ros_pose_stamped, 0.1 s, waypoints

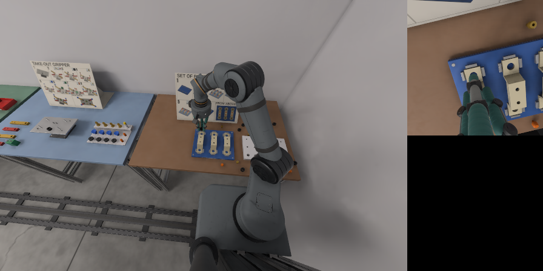R 505 230 932, 0 0 -100, 50 -87 0, 21. Base. Head 5 56. Camera 12 175 1586, 56 5 -83, 9 -100 0
pose: {position: {x: 0.5047, y: 0.2297, z: 0.9318}, orientation: {x: -0.966, y: -0.257, z: 0.002, w: 0.001}}
gripper: {position: 0.0214}
base: {forward: 0.0000, left: 0.0000, turn_left: 0.000}
head: {pan: 0.086, tilt: 0.977}

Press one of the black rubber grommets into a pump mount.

pose: {position: {x: 0.5044, y: 0.2294, z: 0.8974}, orientation: {x: -0.968, y: -0.252, z: -0.001, w: 0.002}}
gripper: {position: 0.0210}
head: {pan: 0.076, tilt: 0.977}
